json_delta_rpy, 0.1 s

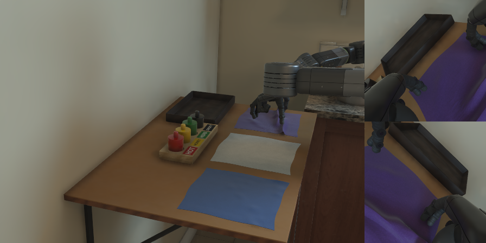R 445 -239 915, 1 0 -100, 98 20 1, 48, tips 15 17 124, 24 80 125, 6 79 125, -10 40 65, -21 39 59. L 432 -48 948, 0 0 -100, -98 20 0, 90, tips 15 6 124, 24 -100 125, 6 -99 125, -10 -40 66, -21 -39 59. Base. Camera 119 1506 1531, 36 -86 -36, -92 -39 1

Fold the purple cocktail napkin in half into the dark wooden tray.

{"right": {"grip": 0.27, "thumb": {"thumb_x": -0.4, "thumb_y": -7.8, "thumb_z": 1.6}, "index": {"index_x": 0.4, "index_y": 2.3, "index_z": 0.9}, "middle": {"middle_x": 0.0, "middle_y": 2.0, "middle_z": 1.0}, "ring": {"ring_x": 0.0, "ring_y": 0.0, "ring_z": 1.2}, "little": {"little_x": -0.1, "little_y": 0.0, "little_z": 1.2}}}
